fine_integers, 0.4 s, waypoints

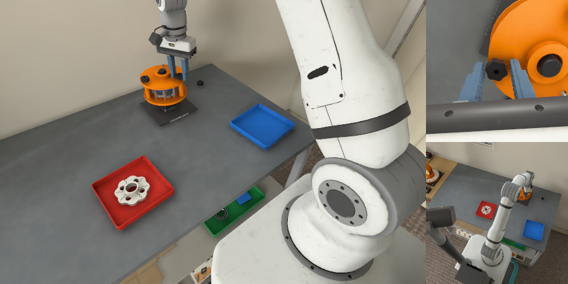R 650 -46 152, 0 0 -100, 86 51 0, 32. Base. Camera 44 282 541, 55 -43 -72, -61 -80 0
65017,-4575,15174,15593,27267,4,3245,0,0,0

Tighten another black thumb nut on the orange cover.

65084,-4578,15091,19995,24255,-16,45,13,-2,0
